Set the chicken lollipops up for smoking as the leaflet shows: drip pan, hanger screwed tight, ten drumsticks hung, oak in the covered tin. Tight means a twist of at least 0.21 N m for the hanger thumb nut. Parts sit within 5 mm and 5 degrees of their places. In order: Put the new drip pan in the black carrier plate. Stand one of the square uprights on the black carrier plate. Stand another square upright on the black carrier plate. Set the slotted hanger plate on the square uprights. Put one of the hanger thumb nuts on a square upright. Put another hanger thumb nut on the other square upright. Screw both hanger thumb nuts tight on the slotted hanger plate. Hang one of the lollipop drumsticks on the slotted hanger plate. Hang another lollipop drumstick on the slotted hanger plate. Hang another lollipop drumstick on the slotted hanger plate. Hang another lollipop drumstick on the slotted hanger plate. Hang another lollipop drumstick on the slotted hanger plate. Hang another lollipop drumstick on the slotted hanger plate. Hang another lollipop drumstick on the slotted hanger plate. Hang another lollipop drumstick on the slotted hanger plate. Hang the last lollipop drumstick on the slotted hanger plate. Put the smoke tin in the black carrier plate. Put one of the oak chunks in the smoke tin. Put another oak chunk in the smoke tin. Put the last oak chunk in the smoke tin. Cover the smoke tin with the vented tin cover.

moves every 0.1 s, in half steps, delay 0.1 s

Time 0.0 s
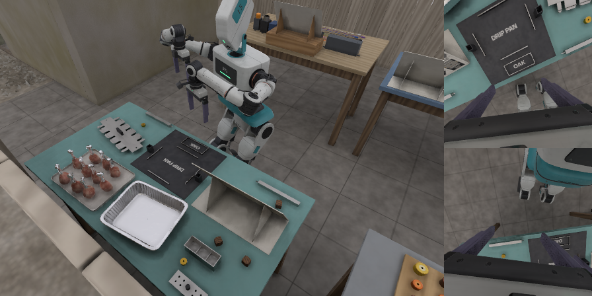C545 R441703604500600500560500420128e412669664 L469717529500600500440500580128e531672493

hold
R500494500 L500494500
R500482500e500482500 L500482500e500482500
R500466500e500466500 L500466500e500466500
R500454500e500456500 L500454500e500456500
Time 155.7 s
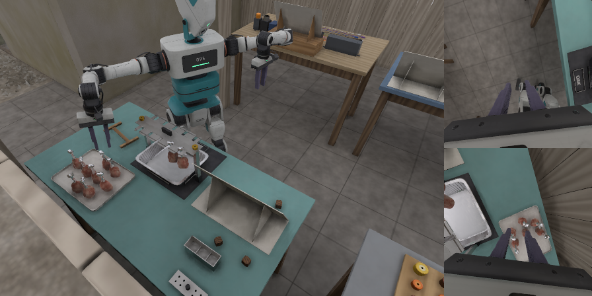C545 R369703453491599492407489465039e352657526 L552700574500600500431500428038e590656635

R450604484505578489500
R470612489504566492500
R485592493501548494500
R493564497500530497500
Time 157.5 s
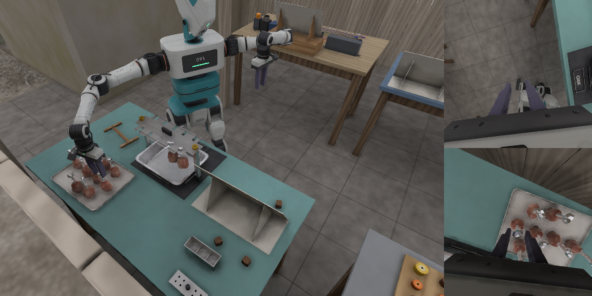C545 R356744449500600500407500538039e354668523 L552700574500600500431500428038e590656635

hold
R500500500500500500481
hold
hold
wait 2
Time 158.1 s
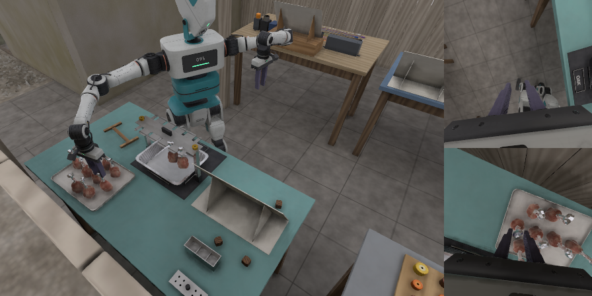C545 R356744449500600500407500538024e354668523 L552700574500600500431500428038e590656635

hold
R504490502499496498500
R510472503499490498500
R522460507500474500500
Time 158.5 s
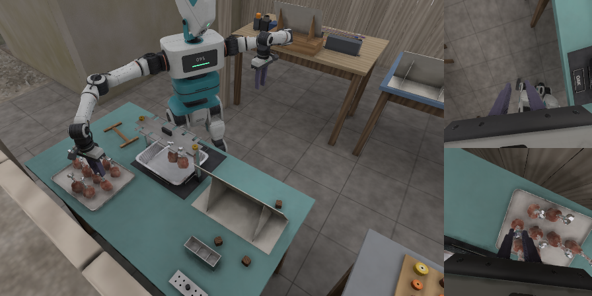C545 R357742449500600500407500536024e353667524 L552700574500600500431500428038e590656635

R541462513500448500500
R557466519500428500500
R562470522500416500500
R565470523502412499500
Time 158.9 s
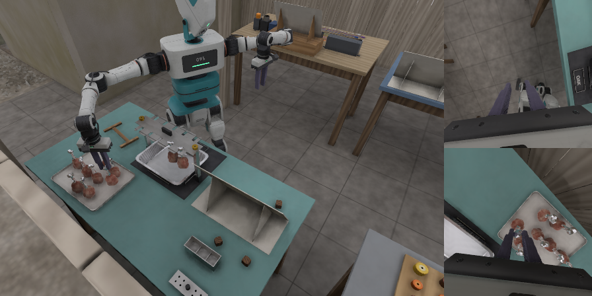C545 R369733453500600499401500484024e350666526 L552700574500600500431500428038e590656635

R567472522502410499500
R569470522500408500500e505484497
R570470524500408500500
R570468524502410499500
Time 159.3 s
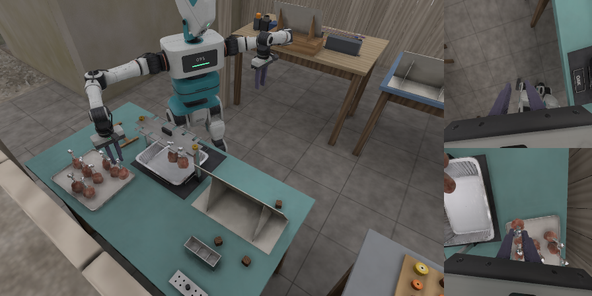C545 R382728457499600499428499430024e351664526 L552700574500600500431500428038e590656635

R572470523502410499500
R572470523502410499500
R570470524500410500500
R568470523500410500500
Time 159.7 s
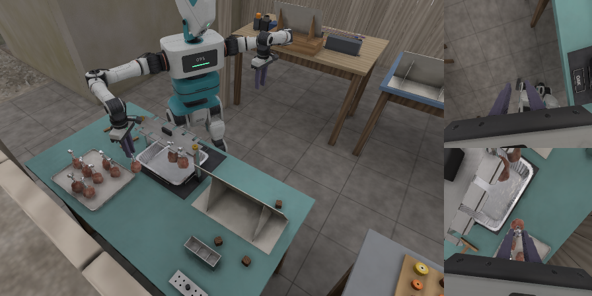C545 R399720463500600499498499400024e354661523 L552700574500600500431500428038e590656635

R567470522500408500500
R564472521500410500500e525482483
R564472521500414500500e526478484
R557474519500426500500
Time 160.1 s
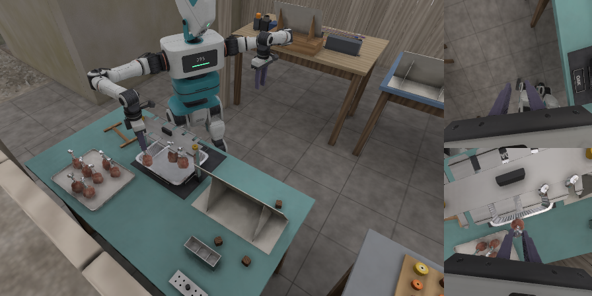C545 R414714468500600499562499422024e360658519 L552700574500600500431500428038e590656635

R542482515500446500500
R526490509502468499500
R511496505502486499500
hold
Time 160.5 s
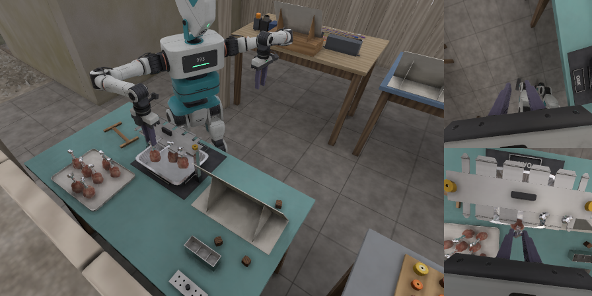C545 R420711470500600500581500442024e363657517 L552700574500600500431500428038e590656634

hold
hold
hold
R511498519
R524498537
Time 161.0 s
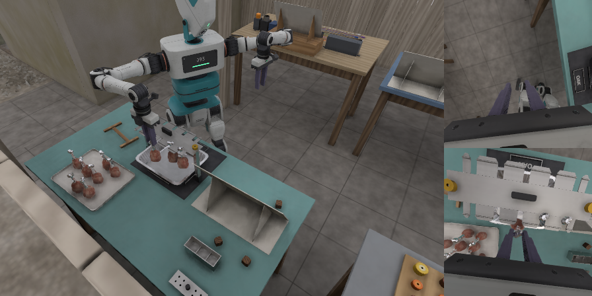C545 R420711470501600500581499442024e363657517 L552700574500600500431500428038e590656634

R532498549
R534500549
R523510533
R511518516
